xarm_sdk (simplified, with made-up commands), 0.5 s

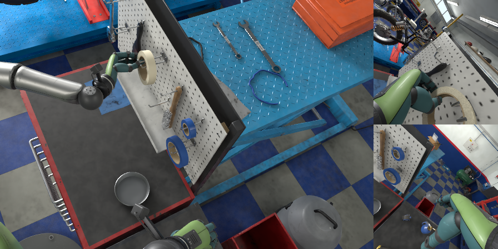R 427 -384 544, 0 0 -100, 98 -21 0, 96, tips 15 -12 123, 21 106 124, 4 106 125, -13 107 122, -28 104 102. L 749 129 454, 93 -37 -6, -36 -92 14, 10, tips 14 -33 124, 16 -59 126, 3 -58 124, -12 -51 122, -27 -54 109. Camera 225 -374 1401, 44 21 -88, 69 -70 18
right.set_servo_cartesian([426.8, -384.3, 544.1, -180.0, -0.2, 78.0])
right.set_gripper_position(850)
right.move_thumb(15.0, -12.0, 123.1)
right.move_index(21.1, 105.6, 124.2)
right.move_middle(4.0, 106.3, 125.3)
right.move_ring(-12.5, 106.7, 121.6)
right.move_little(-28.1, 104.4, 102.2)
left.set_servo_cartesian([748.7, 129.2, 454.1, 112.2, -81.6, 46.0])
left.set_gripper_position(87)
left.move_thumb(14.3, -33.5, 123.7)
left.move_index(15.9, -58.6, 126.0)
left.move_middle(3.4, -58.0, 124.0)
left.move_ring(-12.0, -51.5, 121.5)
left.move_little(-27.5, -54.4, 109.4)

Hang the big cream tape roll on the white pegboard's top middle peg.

right.set_servo_cartesian([426.7, -384.3, 544.2, -180.0, -0.2, 78.0])
left.set_servo_cartesian([747.7, 129.0, 454.1, 112.3, -81.5, 45.9])
left.set_gripper_position(111)
left.move_thumb(14.4, -32.3, 123.7)
left.move_index(16.0, -60.5, 126.0)
left.move_middle(3.5, -59.2, 124.1)
left.move_ring(-12.2, -53.7, 121.5)
left.move_little(-27.5, -57.0, 109.4)
